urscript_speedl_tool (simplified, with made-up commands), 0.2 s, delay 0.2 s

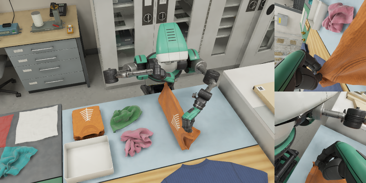R 203 1097 1174, -7 96 28, 97 0 24, 0, tips 14 55 118, 22 55 124, 3 58 125, -12 53 122, -28 55 109. L 298 1098 769, 13 85 -51, 97 0 25, 0, tips 10 -49 120, 18 -58 125, 2 -58 126, -12 -51 121, -28 -53 109. Base. Camera 2077, 0 71 70, 100 1 0

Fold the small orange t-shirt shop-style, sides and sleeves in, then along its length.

right: speedl(in_tool([-0.011, 0.061, 0.028, -0.01, -0.03, -0.01]), a=5)
right: rq_move(254)
right: set_thumb([0.000, 0.000, 0.000])
right: set_index([0.000, 0.000, 0.000])
right: set_middle([0.000, 0.000, 0.000])
right: set_ring([0.000, 0.000, 0.000])
right: set_little([0.000, 0.000, 0.000])
left: speedl(in_tool([0.006, 0.028, 0.007, 0.04, 0.03, -0.02]), a=5)
left: rq_move(255)
left: set_thumb([0.000, 0.000, 0.000])
left: set_index([0.000, 0.000, 0.000])
left: set_middle([0.000, 0.000, 0.000])
left: set_ring([0.000, 0.000, 0.000])
left: set_little([0.000, 0.000, 0.000])
set_base([0.000, 0.000, 0.00])
